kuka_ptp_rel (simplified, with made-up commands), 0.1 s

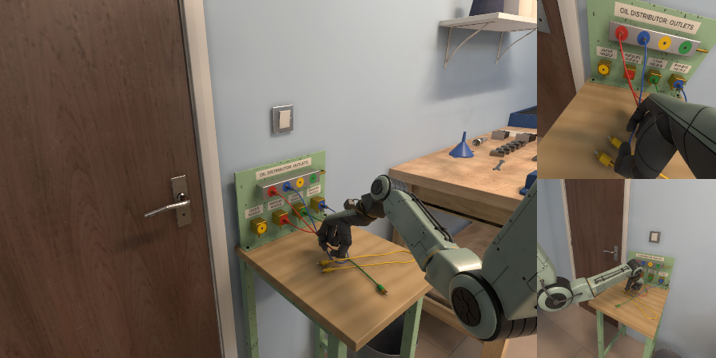R joints -19 13 93 25 -78 -5, 550 297 32, -27 27 -92, 83 55 -9, 11, tips 22 35 129, 23 78 131, 8 52 90, -13 49 80. Torso joints 665. Base. Camera -248 296 546, 92 20 -33, 20 -98 -4

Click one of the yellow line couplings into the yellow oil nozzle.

GRIP(11.4)
